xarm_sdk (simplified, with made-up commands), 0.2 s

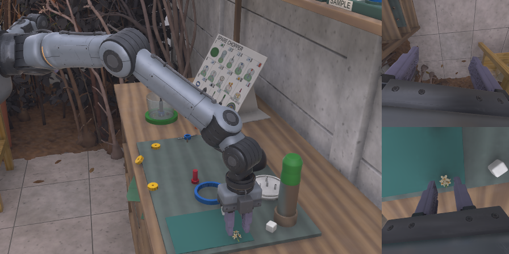R -267 -808 49, 0 0 -100, 27 -96 0, 32. L 666 -11 140, 0 0 -100, 0 100 0, 94. Base. Camera -1049 -714 716, 89 2 -45, 3 -100 0
right.set_servo_cartesian([-266.7, -808.5, 49.0, 179.7, -0.2, 15.8])
right.set_gripper_position(292)
left.set_servo_cartesian([666.0, -11.2, 140.4, -180.0, 0.0, 180.0])
left.set_gripper_position(850)
base.move(0.0, 0.0, 0.0)

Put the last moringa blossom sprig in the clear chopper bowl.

right.set_servo_cartesian([-265.6, -808.4, 34.0, 179.8, 0.3, 15.8])
right.set_gripper_position(265)
base.move(0.1, 0.1, 0.0)
